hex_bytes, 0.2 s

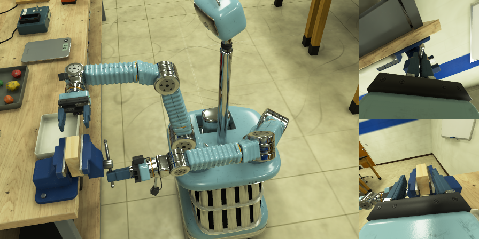R -366 795 796, 15 9 -98, -99 0 -15, 67. L -265 949 707, -97 0 -22, 19 -57 -80, 10. Camera 1861, -3 70 71, 100 4 0

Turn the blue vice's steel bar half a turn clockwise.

8008008008008008004987E789F80D80A7F3BFAFF1
